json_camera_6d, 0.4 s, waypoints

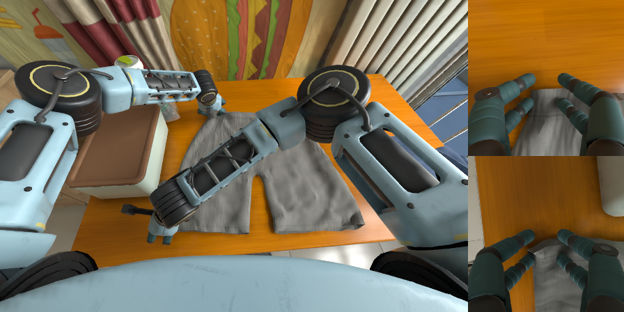R -200 186 485, -43 46 78, 3 -85 53, 26, tips 19 -21 131, 19 21 131, -19 22 131, -19 -23 131. L -86 -191 719, 1 3 100, 100 1 -1, 26, tips 19 22 131, 19 -20 131, -19 -25 132, -19 23 131. Base. Head 0 58. Camera 534, 0 -53 -85
{"right": {"position": [-0.200, 0.186, 0.485], "rotation": [-0.905, -0.246, -0.348, 0.029, -0.850, 0.525], "gripper": 0.026, "thumb": [0.019, -0.021, 0.131], "index": [0.019, 0.021, 0.131], "middle": [-0.019, 0.022, 0.131], "ring": [-0.019, -0.023, 0.131]}, "left": {"position": [-0.086, -0.191, 0.719], "rotation": [0.006, -0.999, 0.033, 1.000, 0.006, -0.008], "gripper": 0.026, "thumb": [0.019, 0.022, 0.131], "index": [0.019, -0.020, 0.131], "middle": [-0.019, -0.025, 0.132], "ring": [-0.019, 0.023, 0.131]}, "base": [0.000, 0.000, 0.000], "head": [0.000, 1.011]}

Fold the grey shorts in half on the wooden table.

{"right": {"position": [-0.200, 0.188, 0.489], "rotation": [-0.908, -0.238, -0.346, 0.020, -0.847, 0.532], "gripper": 0.002, "thumb": [0.019, -0.013, 0.130], "index": [0.019, 0.011, 0.129], "middle": [-0.019, 0.011, 0.129], "ring": [-0.019, -0.012, 0.129]}, "left": {"position": [-0.086, -0.189, 0.723], "rotation": [0.006, -0.999, 0.032, 1.000, 0.006, -0.003], "gripper": 0.000, "thumb": [0.019, 0.008, 0.126], "index": [0.019, 0.000, 0.124], "middle": [-0.019, -0.001, 0.123], "ring": [-0.019, 0.000, 0.123]}, "base": [0.000, 0.000, 0.000], "head": [0.001, 1.011]}
